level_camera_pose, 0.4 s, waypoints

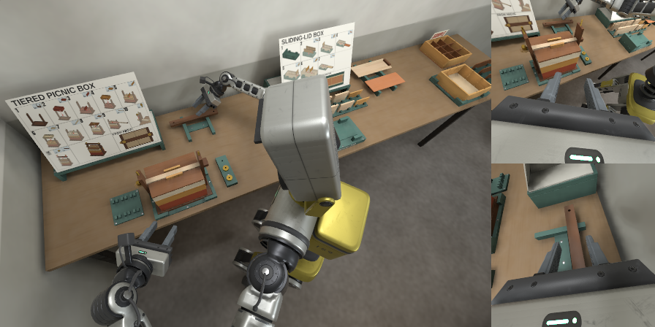R -183 878 782, -71 64 -31, -40 0 92, 48. L -181 647 153, 16 58 80, 98 0 -19, 44. Base. Camera 958, 5 87 49, 100 -6 0
R454720445429564469460500592048 L455662288516558580598500481044 B500500500

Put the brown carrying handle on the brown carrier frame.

R450730443430564469459500591048
